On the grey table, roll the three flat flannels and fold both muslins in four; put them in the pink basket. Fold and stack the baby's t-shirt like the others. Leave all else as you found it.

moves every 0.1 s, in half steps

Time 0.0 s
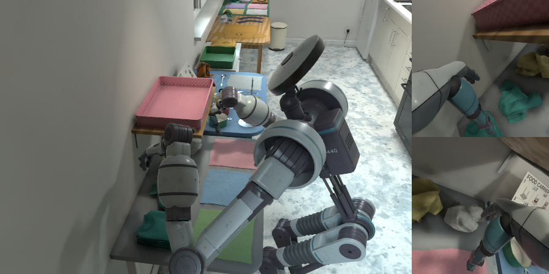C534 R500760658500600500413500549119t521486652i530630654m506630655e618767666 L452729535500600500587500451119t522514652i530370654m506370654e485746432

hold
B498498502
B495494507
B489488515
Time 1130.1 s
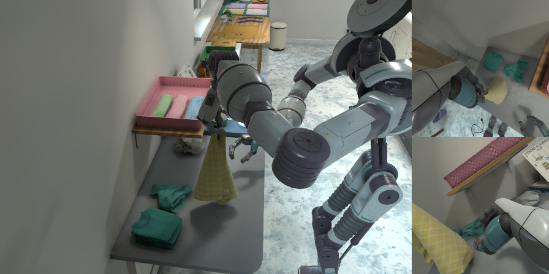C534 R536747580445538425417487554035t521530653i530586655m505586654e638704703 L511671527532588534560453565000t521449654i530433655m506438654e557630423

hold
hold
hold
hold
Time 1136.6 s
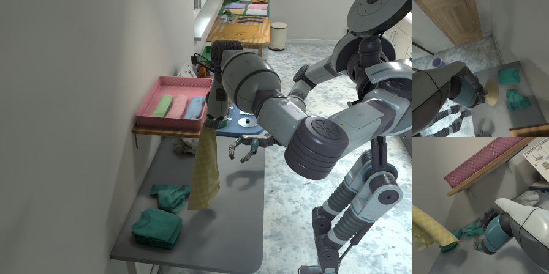C534 R536747580445538425417487554035t521530653i530586655m505586654e638704703 L504659518482586548494450586000t521450654i530433655m506438654e564618418

L500500500500500500500
hold
L500500500
hold
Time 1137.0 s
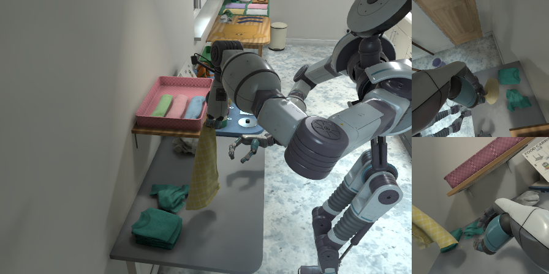C534 R536747580445538425417487554035t521530653i530586655m505586654e638704703 L504659518483586548494450586000t521450654i530433655m506438654e564618418

hold
hold
hold
hold
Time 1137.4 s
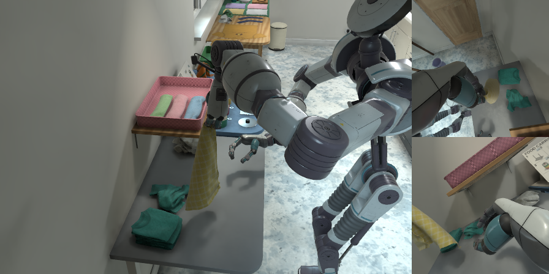C534 R536747580445538425417487554035t521530653i530586655m505586654e638704703 L504659518483586548494450586000t521450654i530433655m506438654e564618418

hold
hold
hold
hold
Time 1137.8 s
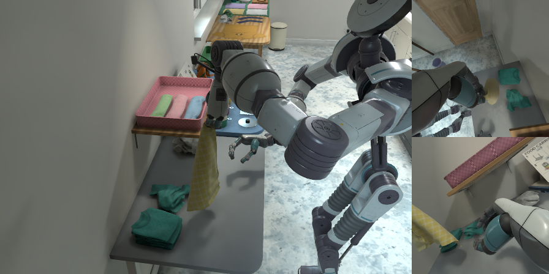C534 R536747580445538425417487554035t521530653i530586655m505586654e638704703 L504659518483586548494450586000t521450654i530433655m506438654e564618418

hold
hold
hold
hold
hold
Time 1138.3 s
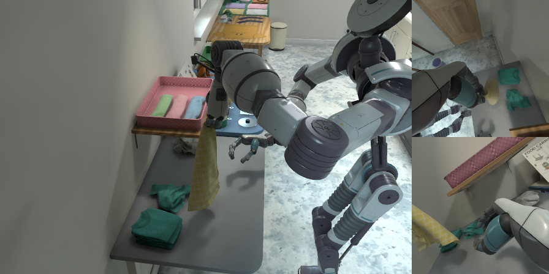C534 R536747580445538425417487554035t521530653i530586655m505586654e638704703 L504659518483586548494450586000t521450654i530433655m506438654e564618418

hold
hold
hold
hold
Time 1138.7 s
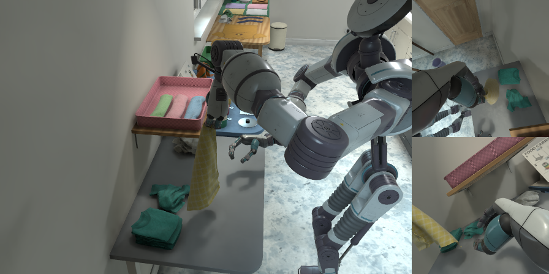C534 R536747580445538425417487554035t521530653i530586655m505586654e638704703 L504659518483586548494450586000t521450654i530433655m506438654e564618418

hold
hold
hold
hold
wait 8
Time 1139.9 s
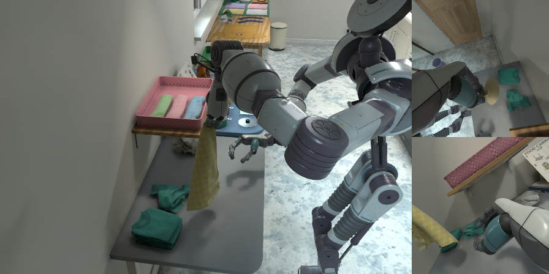C534 R536747580445538425417487554035t521530653i530586655m505586654e638704703 L504659518483586548494450586000t521450654i530433655m506438654e564618418

hold
hold
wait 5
R499498480498502500500t500501500i500498500m500499500e505526484
R499494462496506502500e512552465
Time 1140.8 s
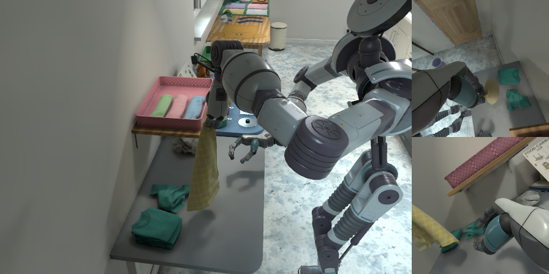C534 R536747577445537425417488555034t521531653i530585655m505585654e639705702 L504659518483586548494450586000t521450654i530433655m506438654e564618418

R501494450494508502500t501505499i500496499m500498499e517568451
R499490450494508502500t500499500i500499500m501500500e517566449
R499492450494508500500t500503500i500498500m500499500e509558449
R499494452494508502500t500506499i500496499m500498500e497550452
